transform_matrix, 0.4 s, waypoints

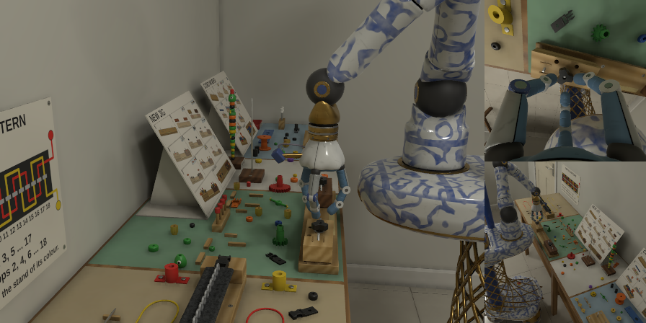R 318 203 112, 1 0 -100, -29 -96 0, 31, tips 0 -23 147, 20 12 147, -20 12 147. Base. Camera 316 1234 503, 15 -95 -27, -99 -16 -1
matrix: 0.956 -0.294 0.005 0.318 -0.294 -0.956 0.003 0.203 0.004 -0.005 -1.000 0.112; gripper: 0.031; thumb: 0.000 -0.023 0.147; index: 0.020 0.012 0.147; middle: -0.020 0.012 0.147
base: 0.000 0.000 0.000

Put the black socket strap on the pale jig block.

matrix: 0.956 -0.294 0.004 0.318 -0.294 -0.956 0.001 0.203 0.004 -0.002 -1.000 0.111; gripper: 0.052; thumb: 0.000 -0.040 0.151; index: 0.034 0.020 0.151; middle: -0.034 0.020 0.151
